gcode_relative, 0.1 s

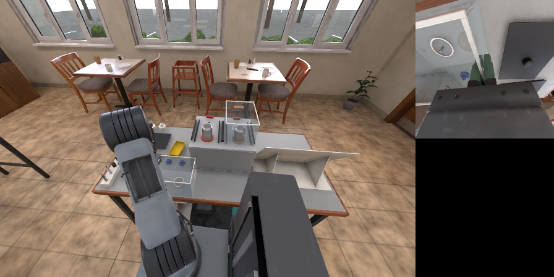R 298 -361 851, 0 1 -100, 100 2 0, 3. Base. Head -83 43. Camera -50 84 1529, 9 -73 -68, -99 -12 0

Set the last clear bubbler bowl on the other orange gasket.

G91 G1 X0.2 Y0.1 Z7.1 A0.0 B0.0 C0.0 S0.0
